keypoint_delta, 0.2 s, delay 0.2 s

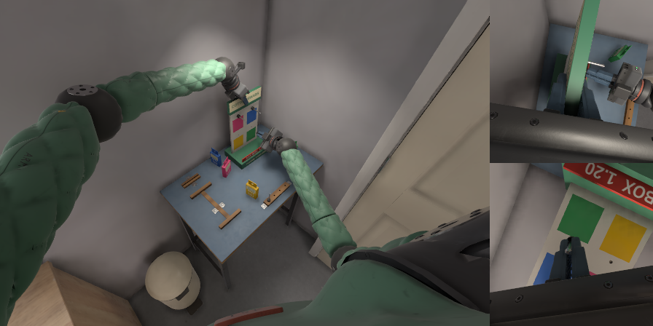R 78 770 844, -49 36 80, -54 59 -60, 4. L -5 589 868, 36 87 34, 68 0 -74, 15. Base. Head -23 49. Camera 1694, 0 76 65, 100 0 0

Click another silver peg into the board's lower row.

R488507524488481500490473506 L500508501490500510511500487 B500500500
